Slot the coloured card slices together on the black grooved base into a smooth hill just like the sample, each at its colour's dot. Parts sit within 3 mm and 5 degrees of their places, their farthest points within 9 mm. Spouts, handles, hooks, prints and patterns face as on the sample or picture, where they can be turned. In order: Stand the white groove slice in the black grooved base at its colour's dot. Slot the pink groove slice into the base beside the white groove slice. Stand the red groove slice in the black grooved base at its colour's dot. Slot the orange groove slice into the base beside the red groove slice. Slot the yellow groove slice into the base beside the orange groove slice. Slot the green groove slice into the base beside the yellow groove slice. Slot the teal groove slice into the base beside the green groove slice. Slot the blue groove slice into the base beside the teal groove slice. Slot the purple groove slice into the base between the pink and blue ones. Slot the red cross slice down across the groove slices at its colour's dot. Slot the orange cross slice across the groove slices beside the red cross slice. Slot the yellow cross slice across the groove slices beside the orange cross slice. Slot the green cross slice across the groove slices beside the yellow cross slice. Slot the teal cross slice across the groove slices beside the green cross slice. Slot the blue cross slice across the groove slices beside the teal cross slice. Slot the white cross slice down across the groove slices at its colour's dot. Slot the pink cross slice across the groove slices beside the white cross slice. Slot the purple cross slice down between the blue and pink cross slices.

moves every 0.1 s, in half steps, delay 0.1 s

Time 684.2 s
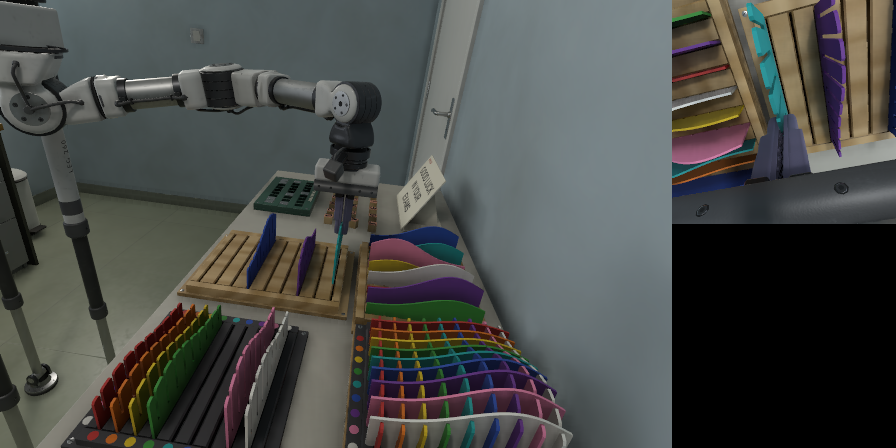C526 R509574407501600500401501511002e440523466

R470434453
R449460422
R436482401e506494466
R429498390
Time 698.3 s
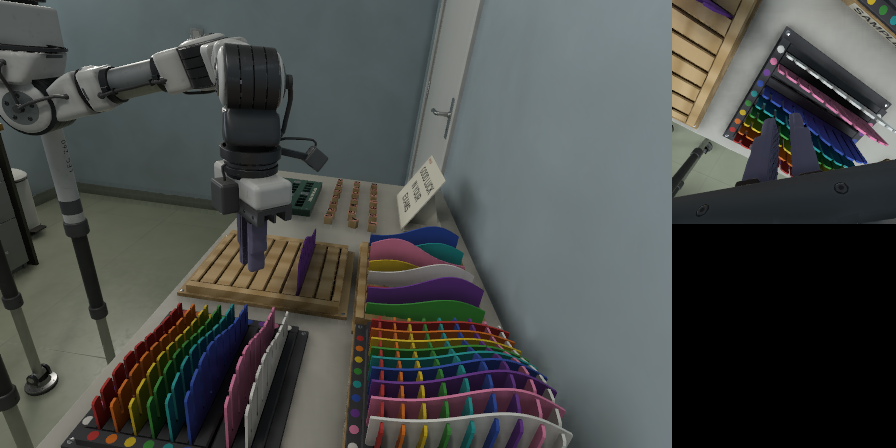C526 R478567361501600498549498413012e440512445

R527500580503608499500
R527500580502608501500
R526500577502610501500
R526500577500610500500
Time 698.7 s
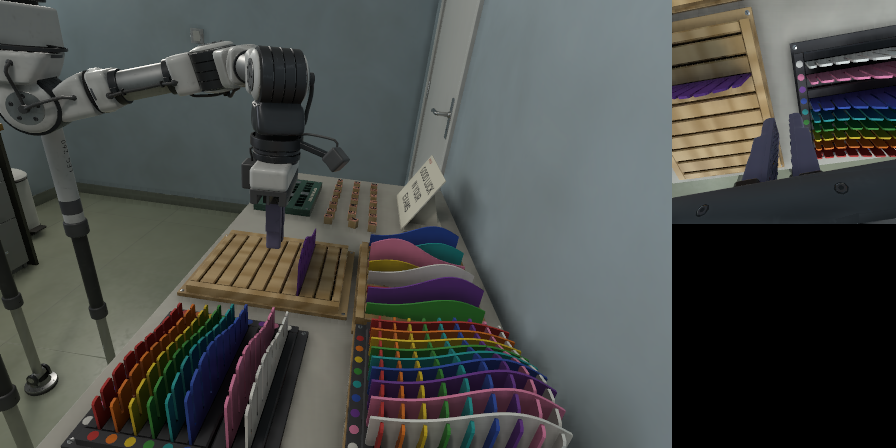C526 R483567375501600499486499401012e440514454

R527500578500608500500
R527500580500608500500
R525504579502608501500e493528550
R525506579502608501500e491528548
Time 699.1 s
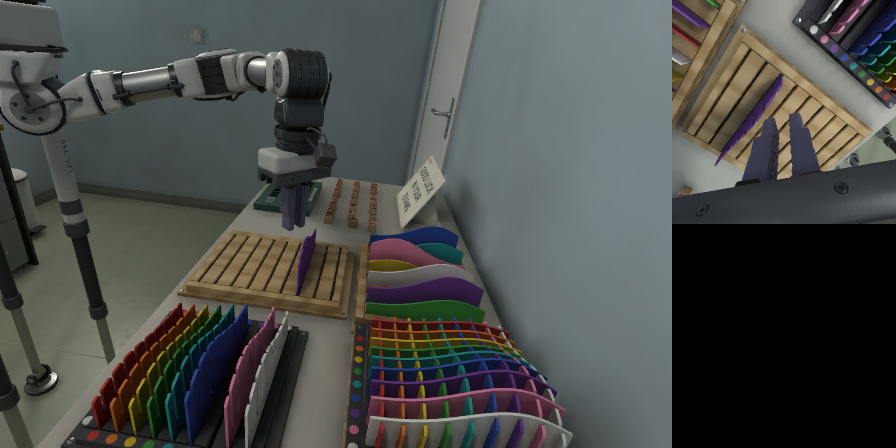C526 R488567391501600499422500437012e439517466

R525516573500602500500e490526545
R524528568500590500500
R517544553500568500500
R511558534502540501500
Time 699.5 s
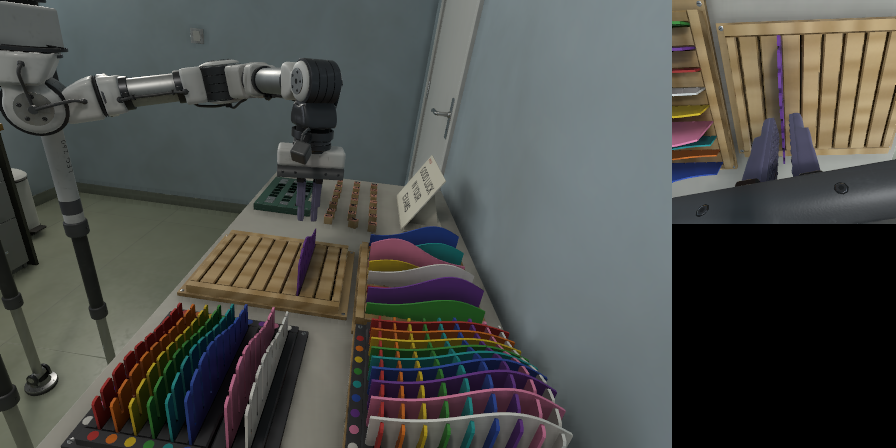C526 R493571405501600499400501498012e437523476

R505564517500518500500
R501562504500506500500
R499548502
R499528497
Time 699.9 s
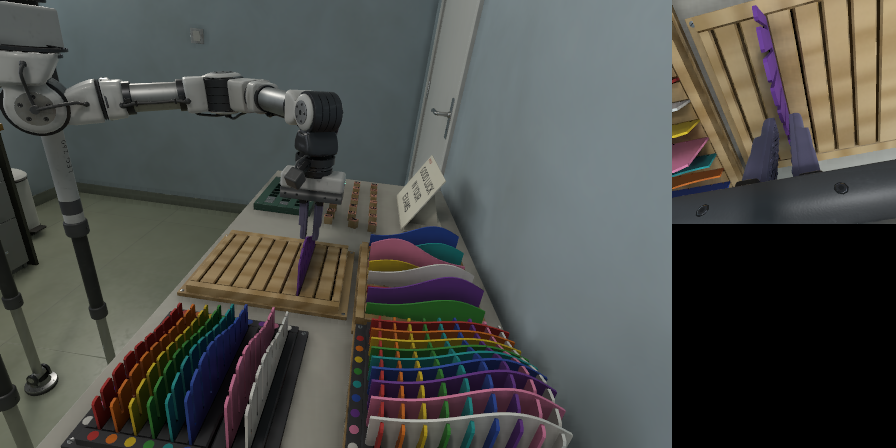C526 R494583409500600499401501511012e436529479

hold
R500502500
hold
hold
R500500500500500500488
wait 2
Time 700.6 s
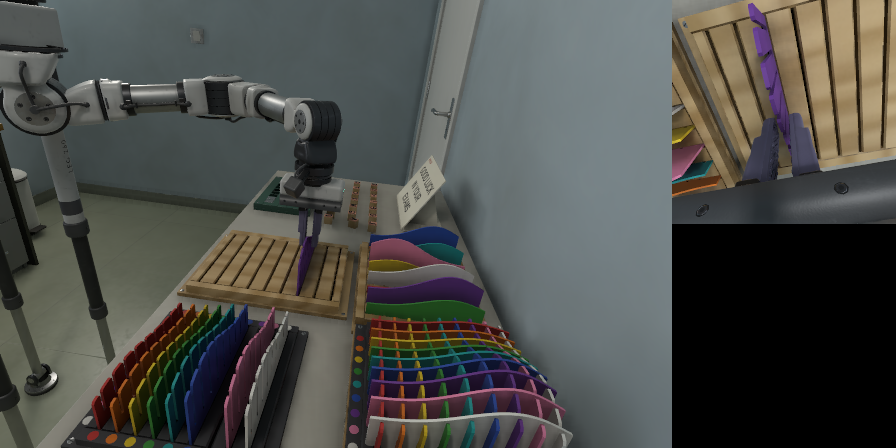C526 R494585409501600499401501511012e436531479

hold
hold
hold
R500492500
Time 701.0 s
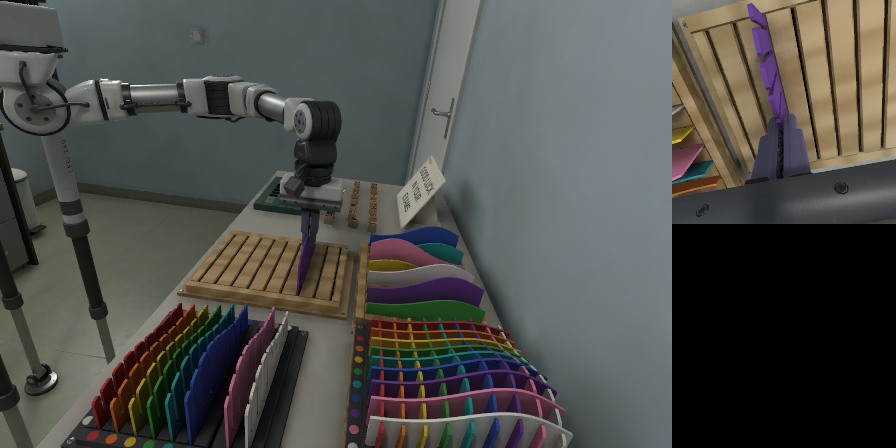C526 R494586409501600499401501511002e436531479

R500478500
R499456496
R497434490
R492422468
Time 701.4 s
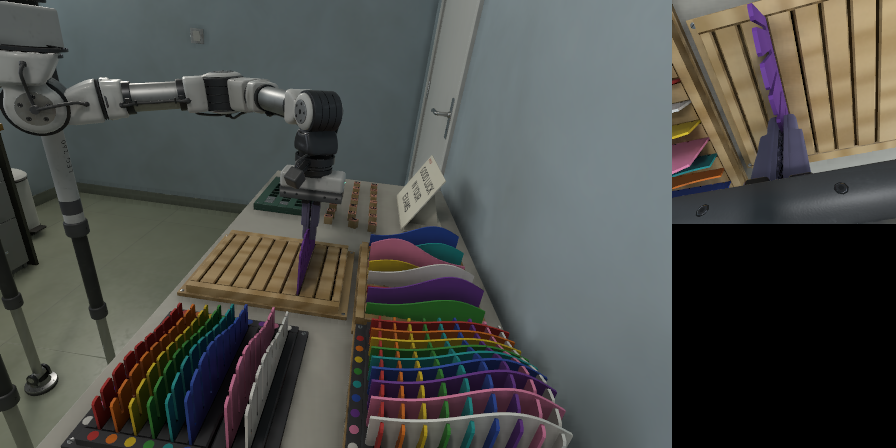C526 R494580408501600499401501511002e436529479

R485424435
R476438402
R472454384
R468464376
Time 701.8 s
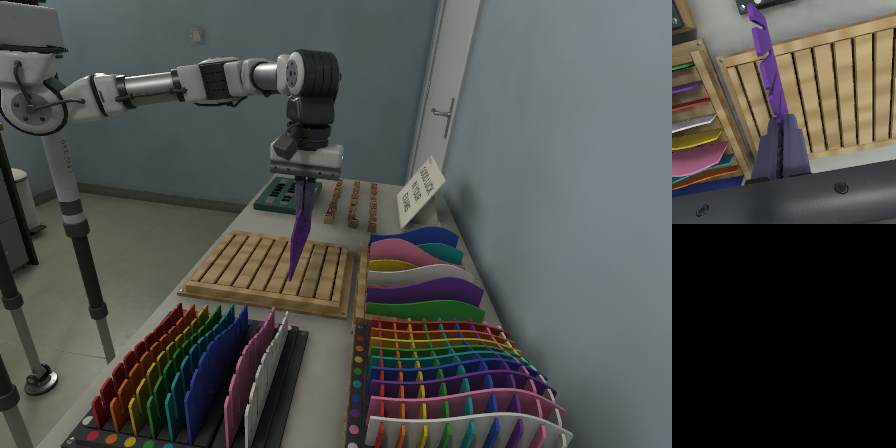C526 R490566394501600499401501511002e438521470

R469470374
R467470372
R467472372
R467474373
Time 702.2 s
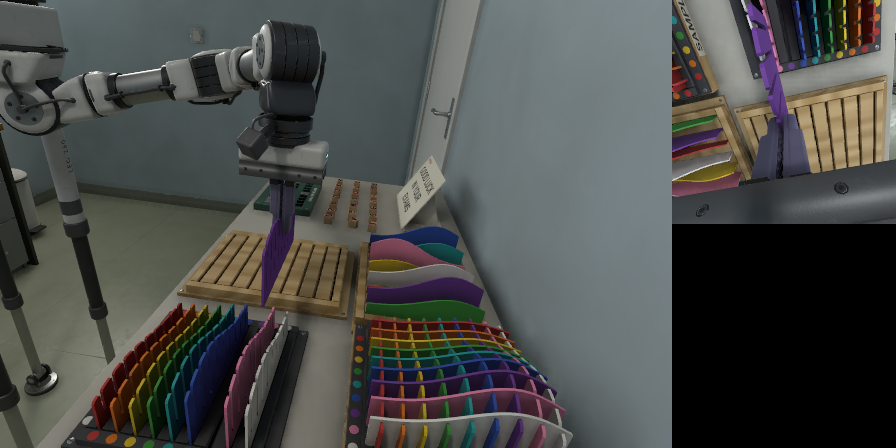C526 R484559368500600499401500511002e442517451

R468480376501500498500
R472498388
R477520411
R486552444
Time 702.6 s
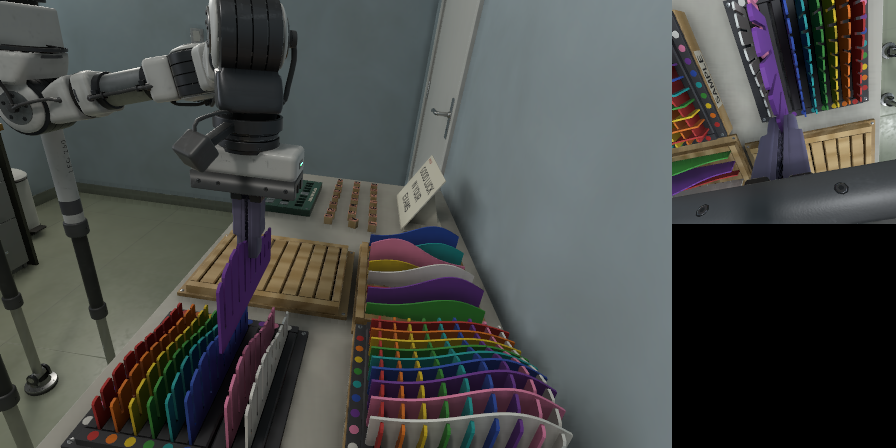C526 R477558343501600500401501511002e440516424

R494582475
R498598493
R499594502
R499568502
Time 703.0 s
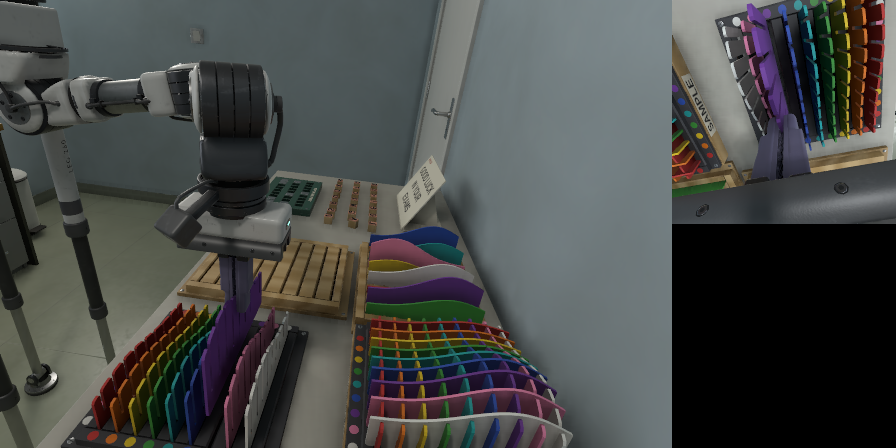C526 R476573339501600499401501511002e441522423

R500536500
R498514499
hold
hold
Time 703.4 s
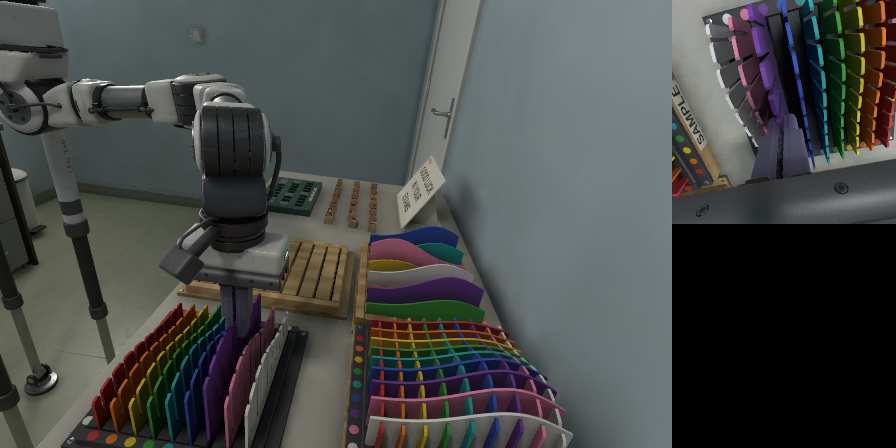C526 R476580340501600499401501511002e442526424

hold
R500506500504500499500
R500512500507502498500
R501518498507502498500
R501516498
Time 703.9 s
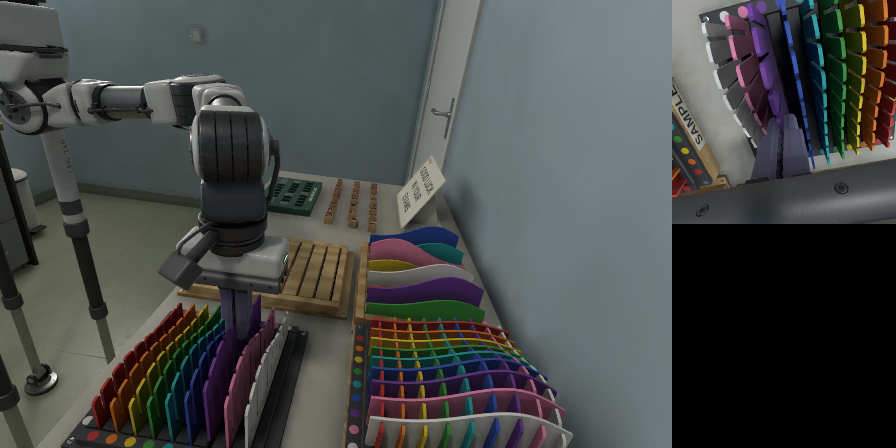C526 R476581340501600502401501511002e441527423

R499512496
R498506493
R499508496496500501500
R500510500491500501500
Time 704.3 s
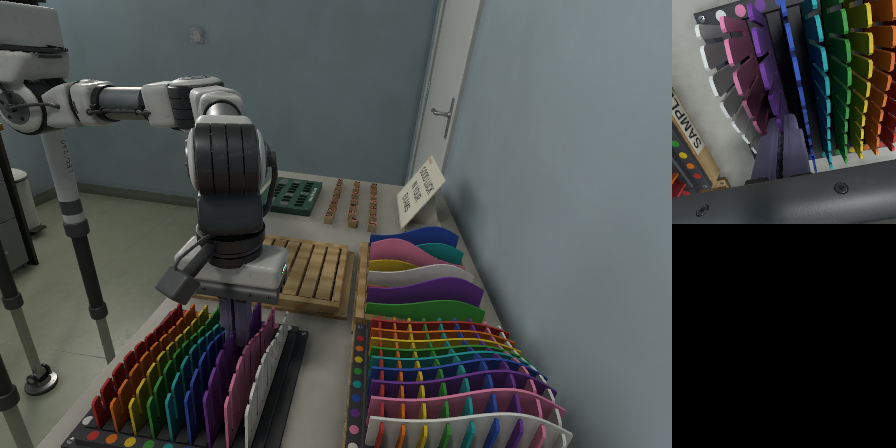C526 R476583339502600504401502512002e441528421

R501512504490500503500
R501514504493500502500
R501508503
R500502500
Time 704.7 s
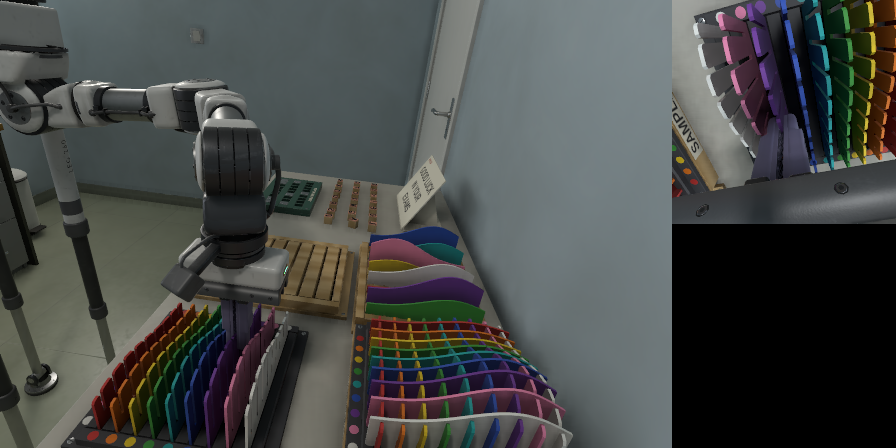C526 R476585340501600499401501512002e442529425

R500500500
hold
hold
R500500500500500500510
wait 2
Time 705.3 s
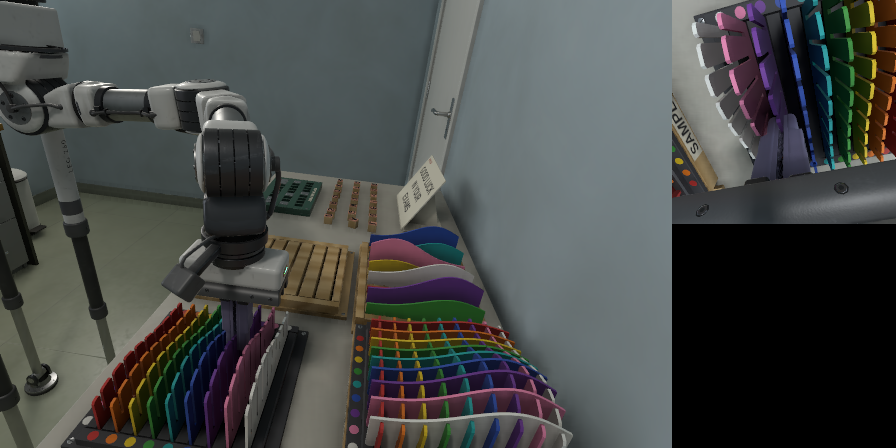C526 R476585340501600498401501512002e442529425

hold
R500490500
R500474500
R502454501500498500500
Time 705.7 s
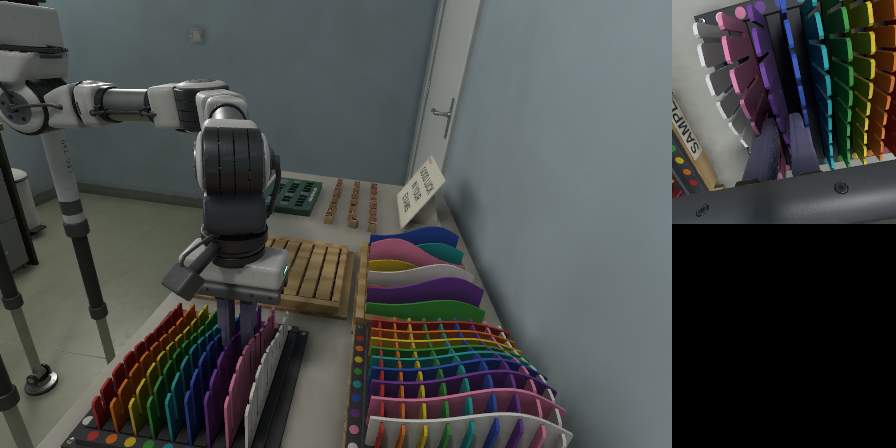C526 R476584340501600498401501512012e442529425

R504440501500494500500
R509436505500476500500
R517442512500448500500
R532454522500420500500
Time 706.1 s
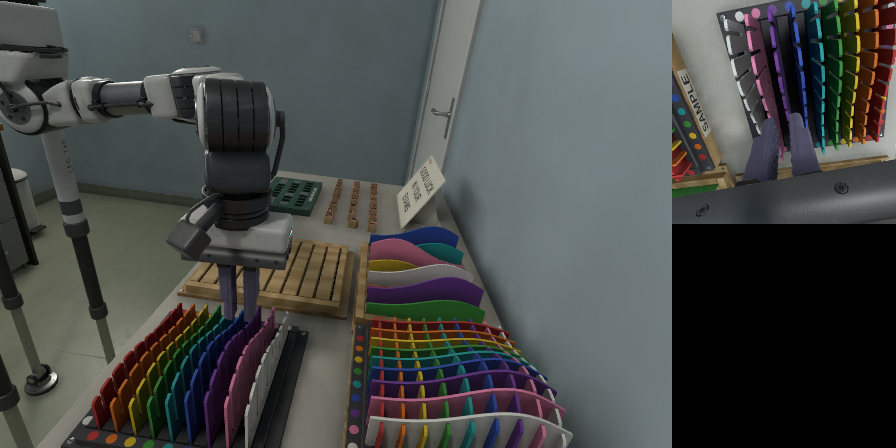C526 R477573340501600498400501501012e441524424

R546466531500402500500
R549478535500402500500
R544488531500416500500
R539494527500428500500
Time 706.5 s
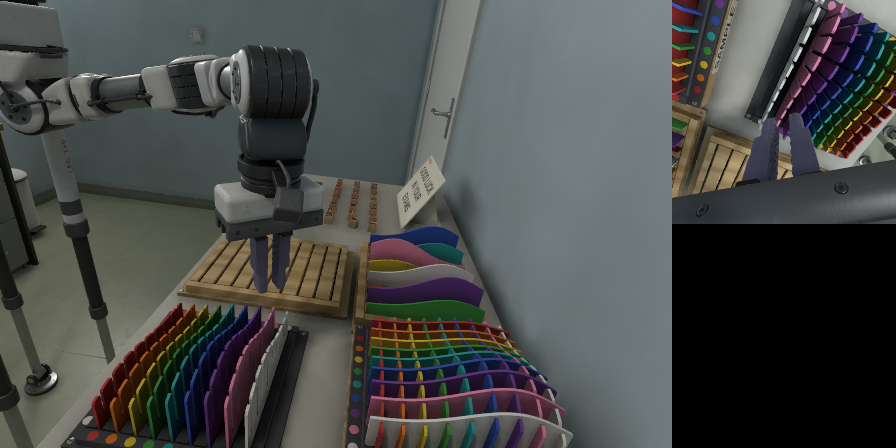C526 R486566346502600499419500441012e441519425

R537498526500432500500
R540498529500426500500
R545498533500416500500
R545498533500424500500
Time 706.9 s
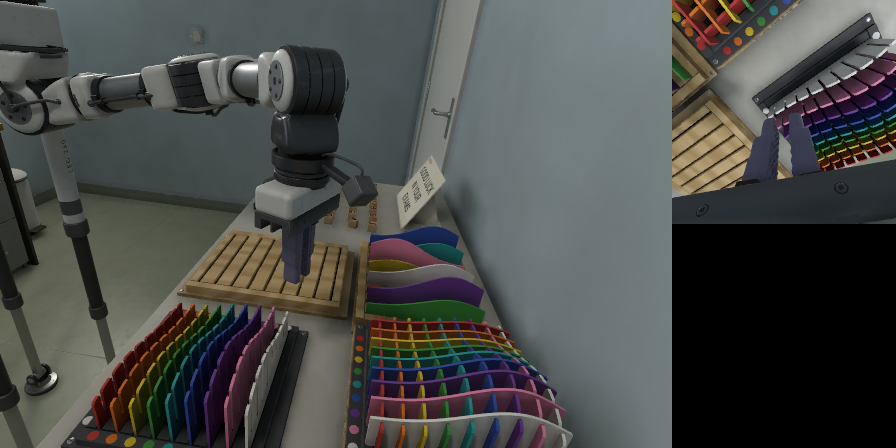C526 R494565352502600499457499409012e441519426

R539498527500448500500
R526498518500474500500
hold
R504500501
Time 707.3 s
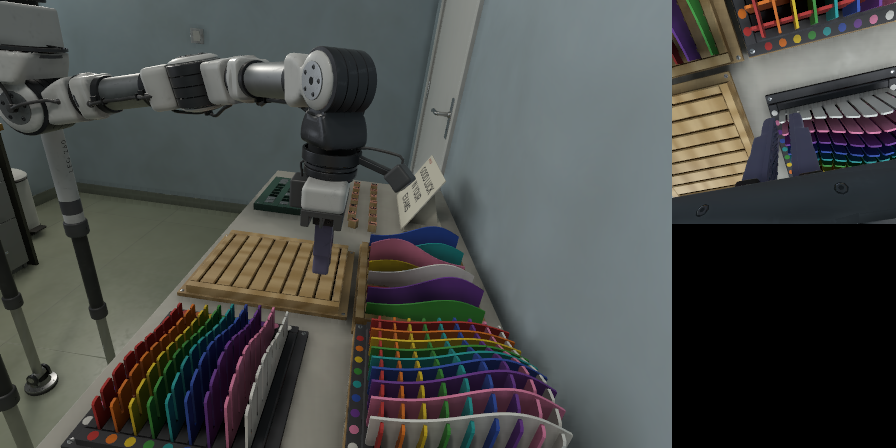C526 R501565357501600499489499401012e440519425

hold
hold
hold
R497500501 B501500500
R495500502 B502500500
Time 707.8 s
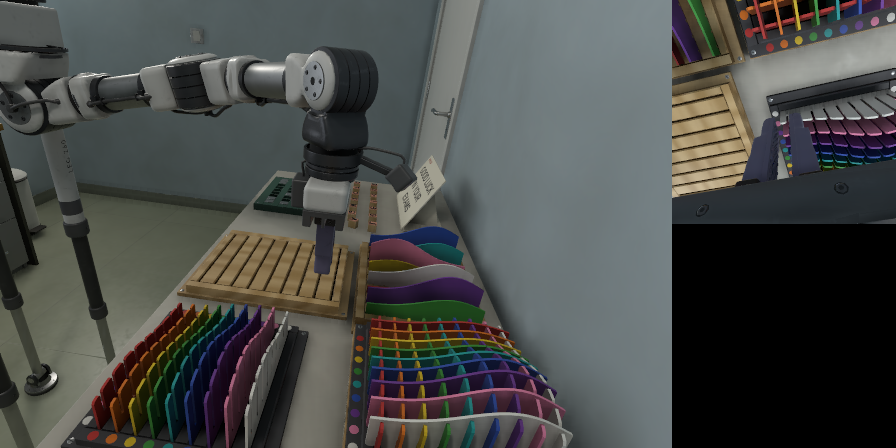C526 R501565357502600499489499401012e440519424

R494500506 B504499500
R491500507 B506498499
R488498509 B507497499
R484500509 B509496499
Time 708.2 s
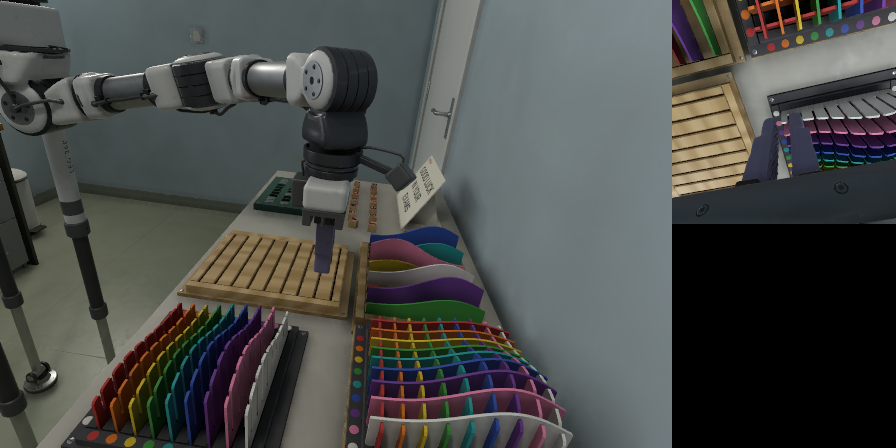C526 R501565357502600499488499401012e443518427

R483498513 B510496499
R480498514500498500500 B512496499
R478500515 B512496499
R475500517 B514495499
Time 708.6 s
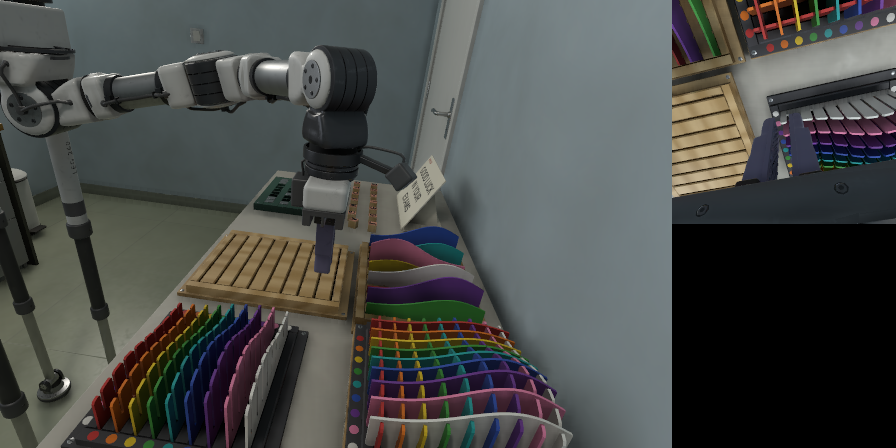C526 R501565357502600499489499401012e448517431

R474500518e504502537 B514494498
R472500518 B516494498
R472502520 B516494498
R471498522 B517494498
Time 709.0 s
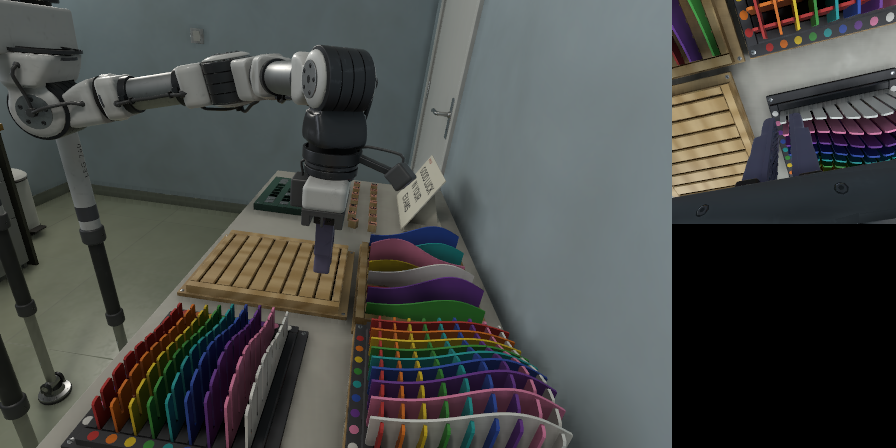C526 R501565357502600499489499401012e452517434

R471498522 B516493498
R470498519500498500500 B517493499
R472500520 B517494499
R472500520 B517494498
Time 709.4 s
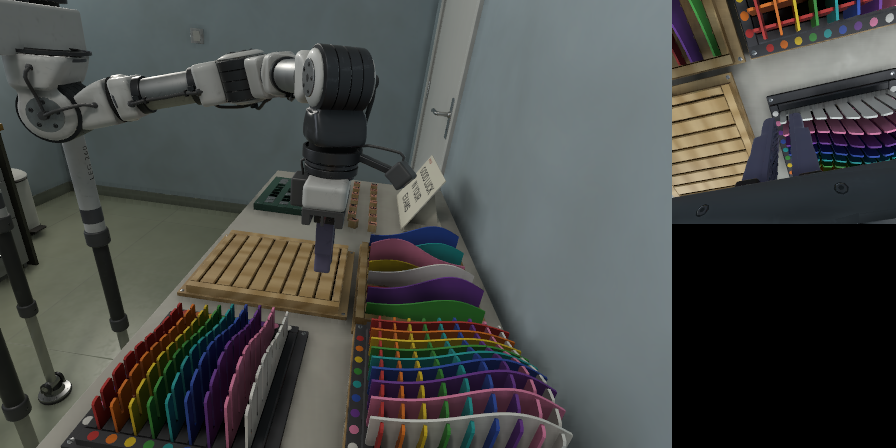C526 R501565357502600499489499401012e458516438

R472500520 B516494498
R472498518 B515494498
R474498518 B514494499
R476500519 B514495499
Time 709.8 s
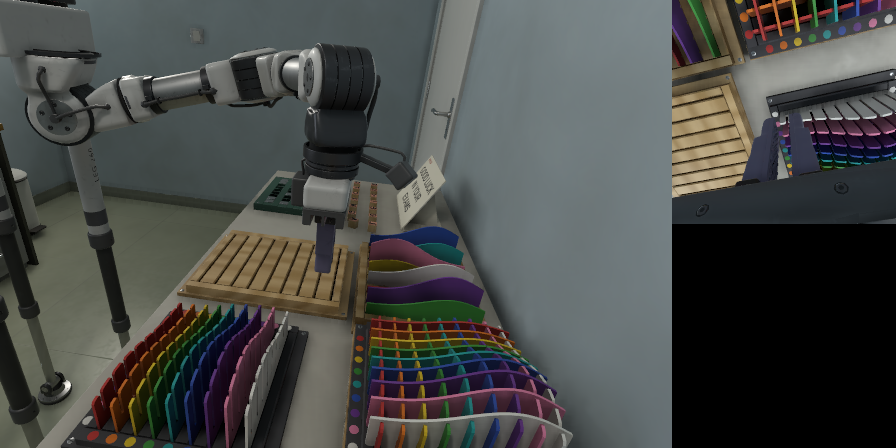C526 R501565357502600499489499401012e464515440

R478500515 B513495499
R481500512500498500500 B512496498
R483498513 B510496499
R483498511 B509497499
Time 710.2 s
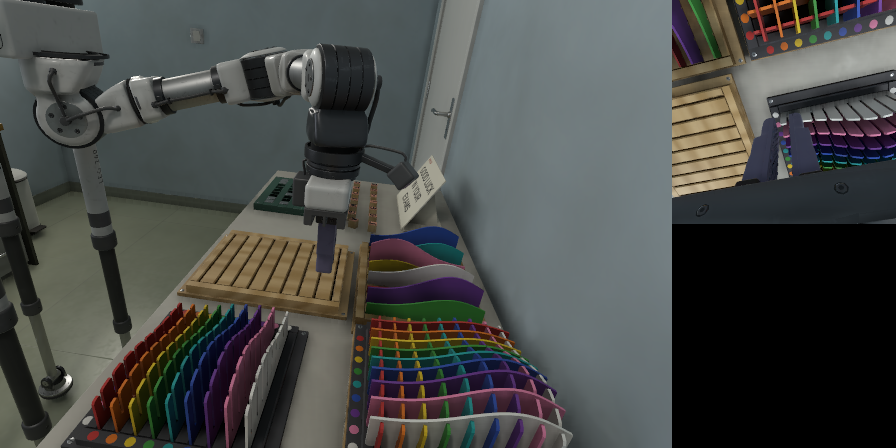C526 R501565357502600499489499401012e468514442

R486500510 B507497499
R489500507 B506498499
R494500504 B504498500
R495500502 B503499500
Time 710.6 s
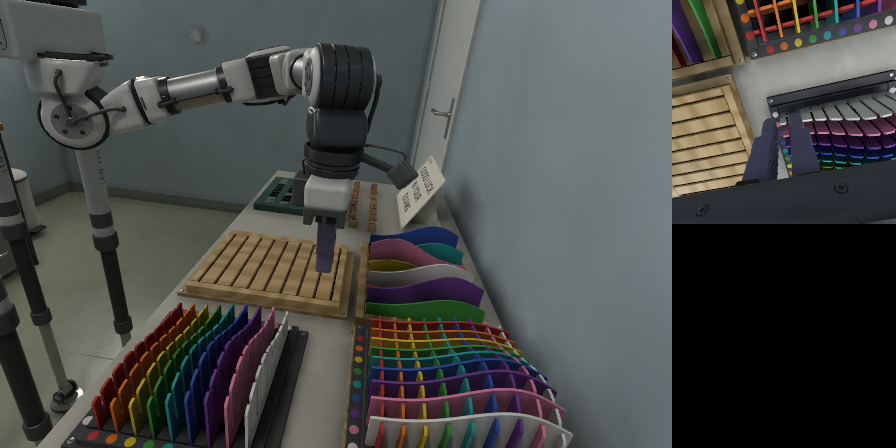C526 R501565357502600499489499401012e470513443

R497500501
hold
hold
R500500500
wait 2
R510502508
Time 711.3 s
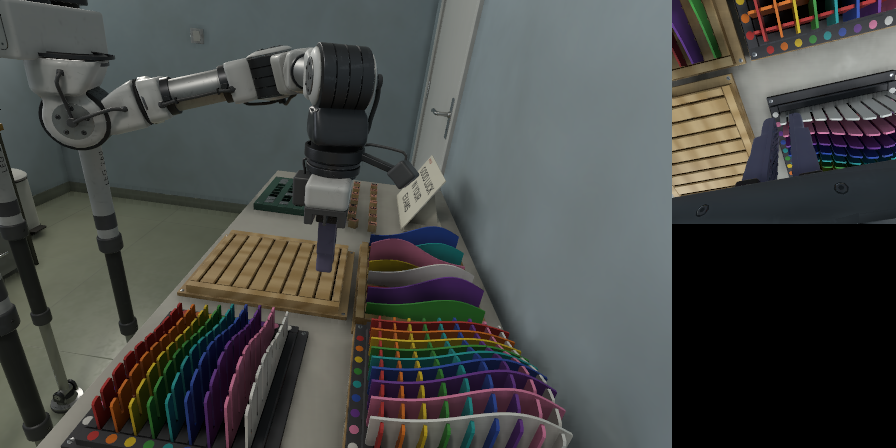C526 R501565357502600499489499401012e471513443

R526506518
R551512535
R572518549
R589522561
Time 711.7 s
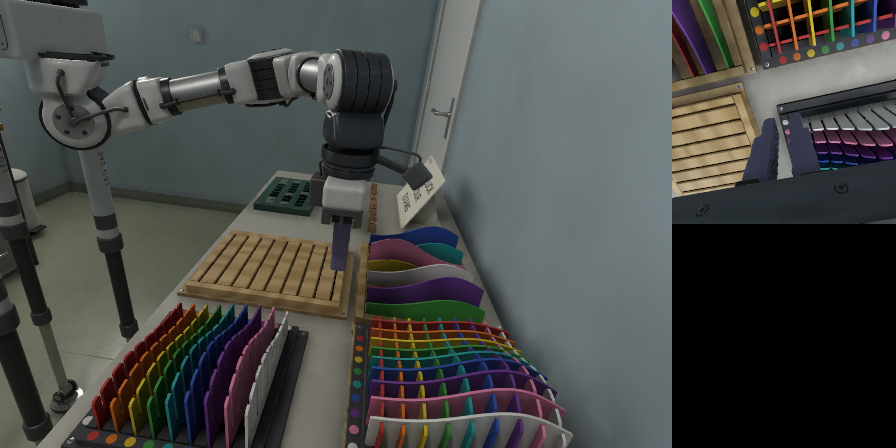C526 R508566361501600499489499401012e471514444

R595524566
R597526567
R597524567500500500500
R597524567
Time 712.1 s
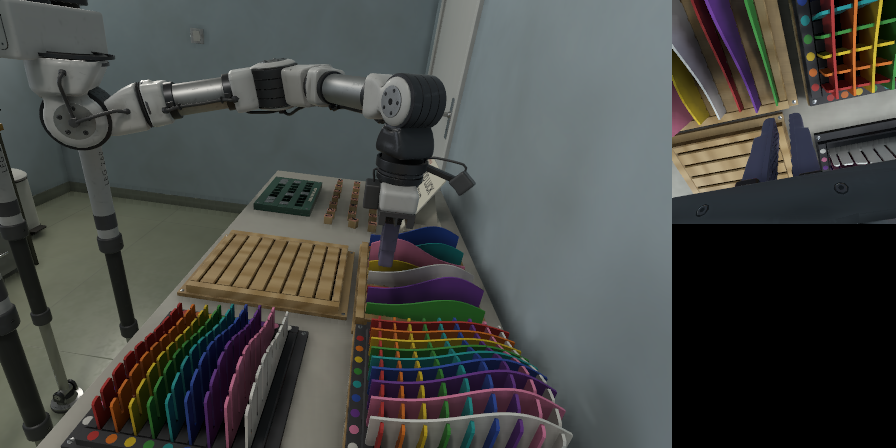C526 R527571374501600499489499401012e471518447

R594524563
R580522554
R564516542
R538510524
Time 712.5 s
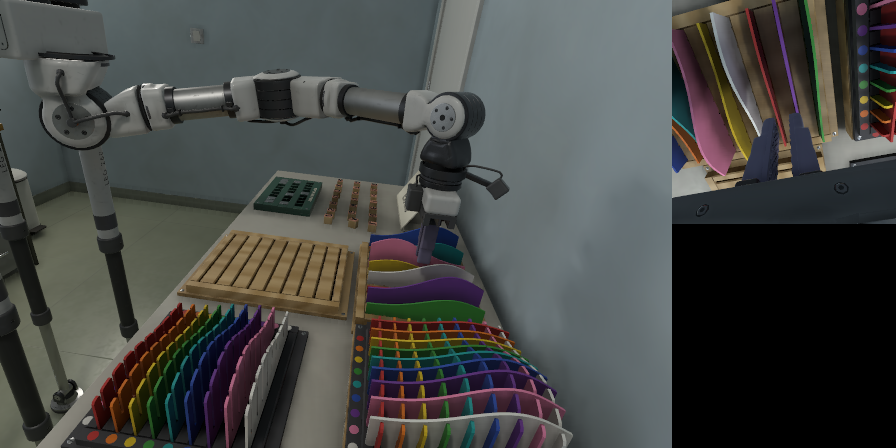C526 R545575386501600499489499401012e473523444

R519504511
hold
hold
hold
hold
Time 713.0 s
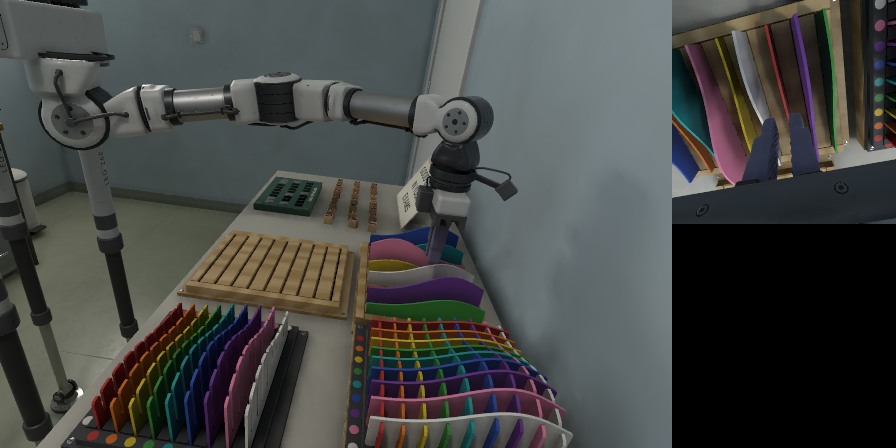C526 R548576389502600499489499401012e474524441

R498516499
R496534501499500502500
R497558501
R500568500
